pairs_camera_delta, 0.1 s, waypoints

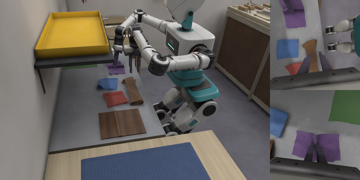R -151 -178 1572, -19 89 42, -25 -45 86, 13. L -3 -123 1331, -2 80 59, 98 -11 17, 36. Base. Camera 756, 1 -83 -56

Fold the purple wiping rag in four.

R: position x=+0 y=+1 z=-2 rotation rx=+0.2 ry=+0.0 rz=+0.0 grip=-5 | L: position x=-1 y=+0 z=+0 | base forward=+0 left=+0 turn_left=+0.0
